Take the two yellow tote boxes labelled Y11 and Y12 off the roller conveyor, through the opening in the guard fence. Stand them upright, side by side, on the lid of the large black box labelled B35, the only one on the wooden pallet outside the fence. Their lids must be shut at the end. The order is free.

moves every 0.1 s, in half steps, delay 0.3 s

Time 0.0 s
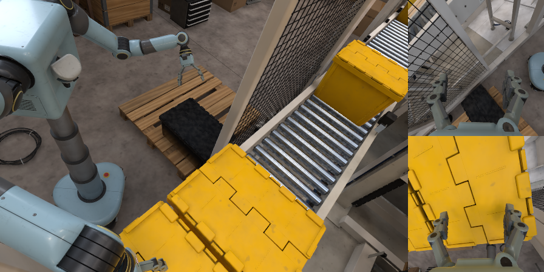C553 R496656259525597493416518450104e410601298 L526723496534568435408538492104e430706521

hold
R500494500 L500494500
R498480499e500482500 L500480500e500482500
R498466501e498466499 L499466502e500464500
R498460501e499458498 L498460501e498458499
R498470501e500468500 L498470501e498468499
R500484500e500484500 L498484499e498484499
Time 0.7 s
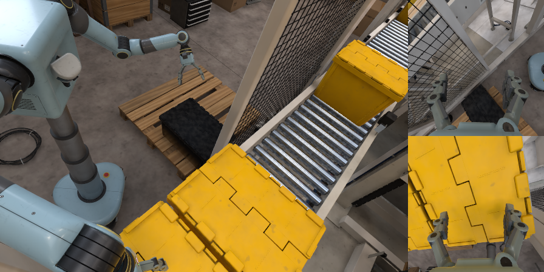C553 R496653259525597493416518450104e410600298 L526721496534568435408538491104e430704521

hold
hold
hold
hold
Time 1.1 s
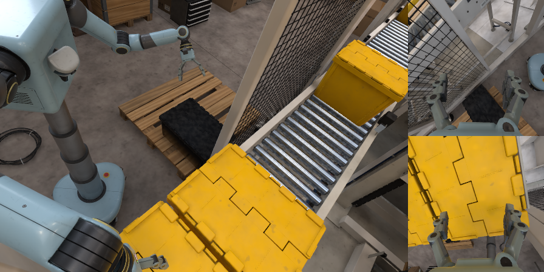C553 R496648259525597493416518450104e410593298 L525715496534568435408538492104e430697521

R498498506498496499460 L498502499504506493460
R502502513496494501460 L501508498509514484460
R504504520491490502460 L499516496516522475460
R508506528489486501500 L500522494522528469465
R510506536487480500500 L501526490527536460500
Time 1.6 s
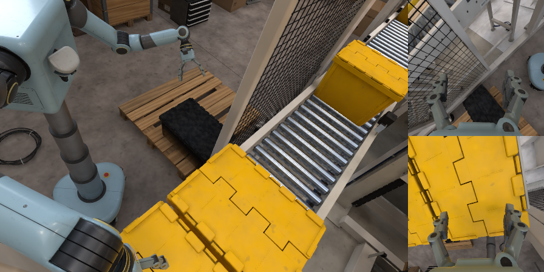C553 R496648259525596493416518449104e409593298 L526716496534568435408540494101e430698521

R511508541485476500461 L502530488530544455500
R512508545485476500500 L499532489533546451500
R511506547485474500500 L499532489535546452500
R510504551486474498500 L497530489537546455500
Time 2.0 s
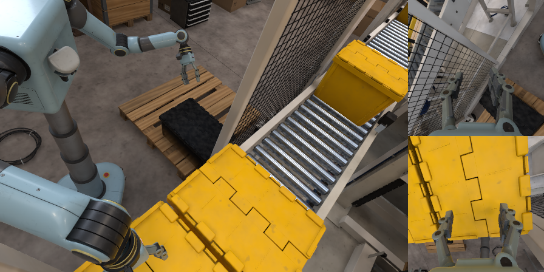C553 R498649265525596488422513439083e408591298 L526720495537569438421559519055e428700519

R507506552486474498500 L499528489537548455500
R505506552486472498500 L497530489538548455500
R505506554487472496500 L497528489538548455500
R504504556487472496500 L497526491538548457500
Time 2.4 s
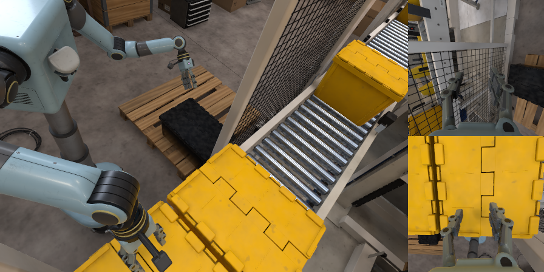C553 R500651275528594481435505424056e406588300 L526727492541571443458570558055e425704516

R501504559489472497500 L497526491540548458500
R501506561489470497500 L497526491540548458500
R498506562489470495500 L495526490541550460500
R494506563489470495500 L495524490541550460500
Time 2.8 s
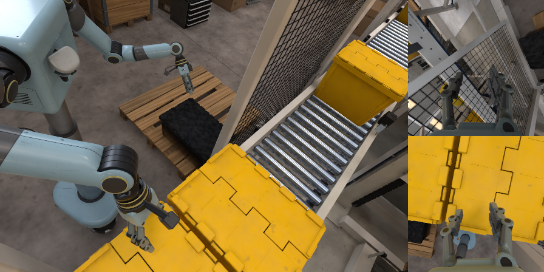C553 R502652286534591477451497413056e404585301 L526733490545573448506556583055e422707512

R491506564491470495500 L495524490543548461500
R489506566491468495500 L494522492543548461500
R488506567491468495500 L492522491542550463500
R483508570493468496500 L492520491544550463500
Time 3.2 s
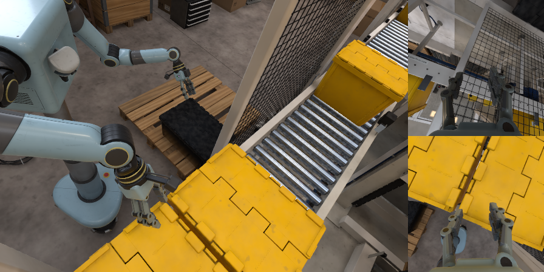C553 R501654300542588477471489405056e401583302 L525739488549573452549522584055e418710509

R481508571493468496500 L494520492546548464500
R477508570493468496500 L494520492546548466500
R473510571493466496500 L492518491546548466500
R468510574495466496500 L492518493548550466500
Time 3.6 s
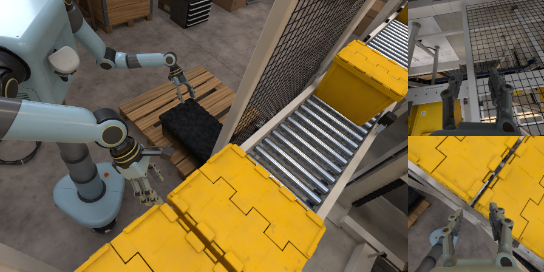C553 R499655314550585481493482402056e399580304 L524744486553573457577479560055e414713505

R464510573495466496500 L492516493547548468500
R467510563497470497500 L492514493542542473500
R470510552498476499500 L493510496535534479500
R476508539498482499500 L495508496525526485500
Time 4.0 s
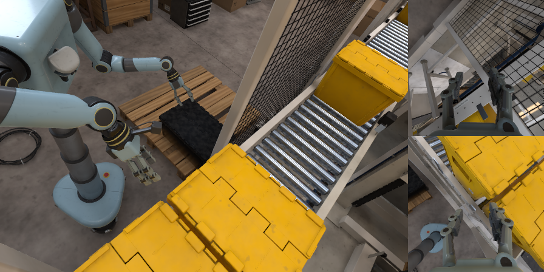C553 R493658330556582489517476404056e396578305 L522748484557573463582445517055e410716502

R483506528498486499500 L497506497518518489500
R492502514 L499502498511510493500
hold
R498500499
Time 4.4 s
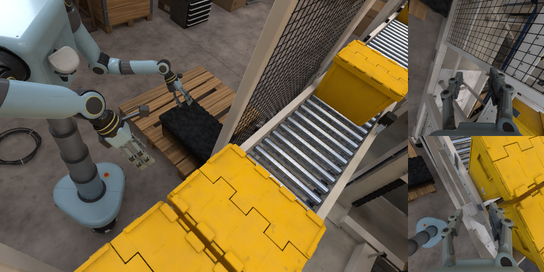C553 R487660341559581497533472410056e394576306 L521751483560573466571432480055e407717499

hold
hold
R499500502502500501500
R497504503503500503500
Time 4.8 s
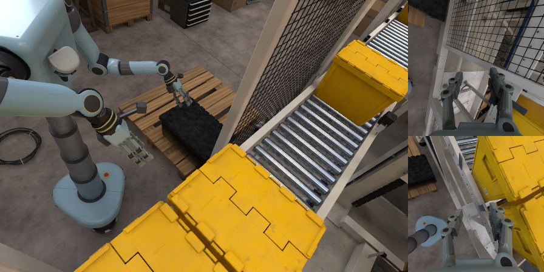C553 R486660343559581498536472411056e393576306 L521751483561572467568431474055e407717498

R492510506507500506500
R486516511510500509500
R483520516514500510500
R479522521519502514500
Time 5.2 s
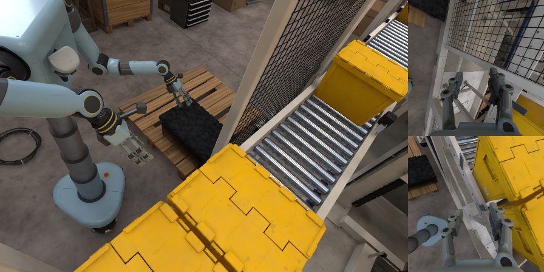C553 R486660343558582500536474411056e394576306 L521751483561572467568431474055e407717498

R476524526522502517500
R474526532526500518500
R472524540529498521500
R468522545533498522500
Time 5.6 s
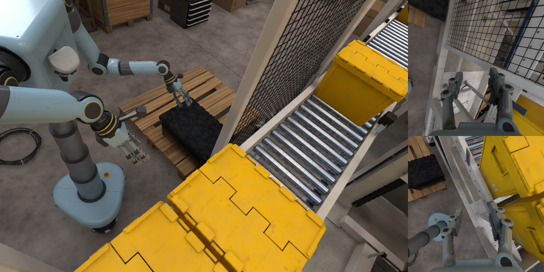C553 R482665346551586508538486408056e394580303 L521751483561572467568431474055e407717498

R466516550535500523500
R463512554539498522500
R464506558539498522500
R464500558541498525500
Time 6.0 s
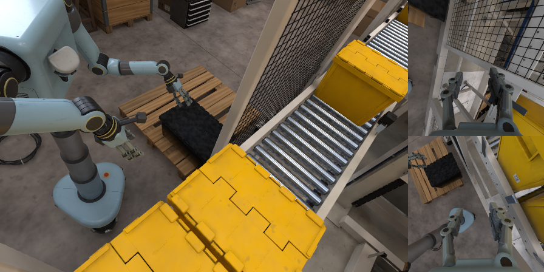C553 R476670354538589526538511408056e396585299 L521751483561572467568431474055e407717498

R465492561541498523500
R469484562544498521500 L499500502
R475476557546500520500
R482468553547504518500
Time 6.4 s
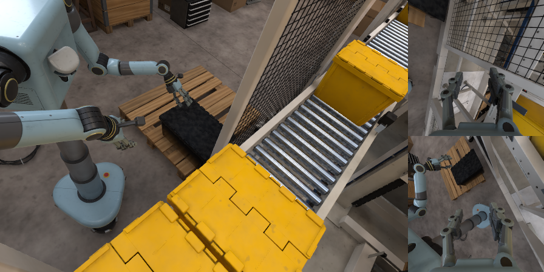C553 R469672366523583551535542416056e398590296 L521751483561572467568431474055e407717498

R492462548547506516500
R502458542548510514500
R514454536547514512500
R521452527545516509500
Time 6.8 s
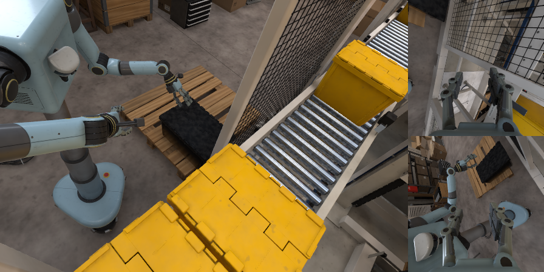C553 R463667379512564575526571435056e399596293 L521751483561572467568431474055e407717498

R530454517543520509500
R538458507541524508500
R542464498538526507500
R545470490535528508500
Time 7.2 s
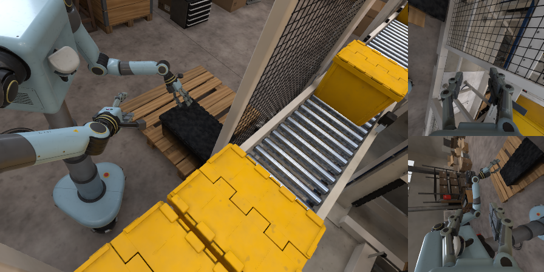C553 R466658387515537592514591461056e401600291 L521751483561572467568431474055e407717498

R547476483531528509500
R548482479527528508500
R547488474523528507500
R544496471521528508500
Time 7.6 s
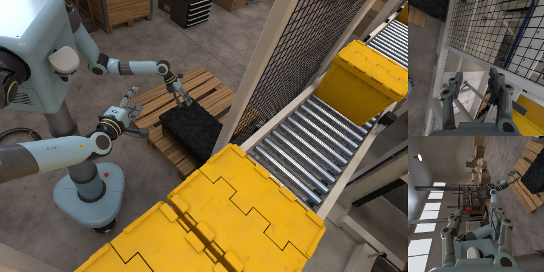C553 R475650387531512594503599486056e402605289 L521751483561572467568431474055e407717498

R540500470516528509500
R536504471512526510500
R529506473510522507500
R526508476508518507500
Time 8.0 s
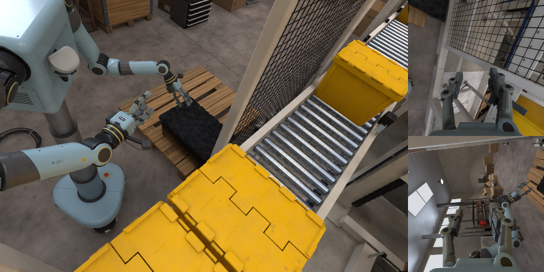C553 R485647382549498587496600504056e403608288 L521751483561572467568431474055e407717498

R521510479507516506500
R516508482505514506500
R510506486505510506500
R507502492
